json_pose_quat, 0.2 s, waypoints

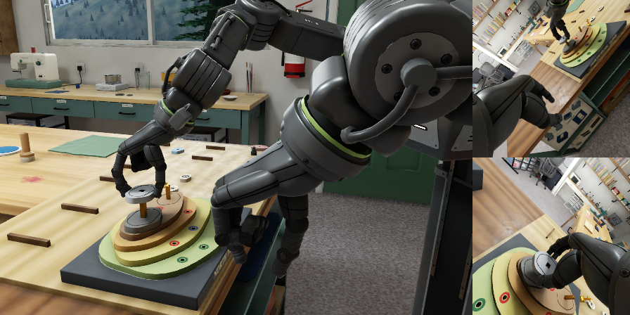R 611 35 132, 2 3 -100, 91 -41 1, 39, tips 13 13 105, 20 64 106, 5 64 105, -8 35 51, -18 34 46. L 508 346 182, 0 0 -100, -73 68 0, 14, tips 12 -21 104, 13 -58 106, 6 -37 62, -8 -34 55, -18 -33 50. Base. Camera 599 630 366, -22 -93 -30, -97 23 1
{"right": {"position": [0.611, 0.035, 0.132], "rotation": [0.006, -0.839, -0.543, -0.015], "gripper": 0.039, "thumb": [0.013, 0.013, 0.105], "index": [0.020, 0.064, 0.106], "middle": [0.005, 0.064, 0.105], "ring": [-0.008, 0.035, 0.051], "little": [-0.018, 0.034, 0.046]}, "left": {"position": [0.508, 0.346, 0.182], "rotation": [0.001, 0.399, -0.917, 0.001], "gripper": 0.014, "thumb": [0.012, -0.021, 0.104], "index": [0.013, -0.058, 0.106], "middle": [0.006, -0.037, 0.062], "ring": [-0.008, -0.034, 0.055], "little": [-0.018, -0.033, 0.050]}, "base": [0.000, 0.000, 0.000]}

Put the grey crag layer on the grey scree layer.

{"right": {"position": [0.611, 0.034, 0.111], "gripper": 0.024, "thumb": [0.013, 0.017, 0.104], "index": [0.020, 0.061, 0.105], "middle": [0.005, 0.062, 0.105]}, "left": {"rotation": [0.001, 0.399, -0.917, 0.000], "middle": [0.005, -0.036, 0.061]}}
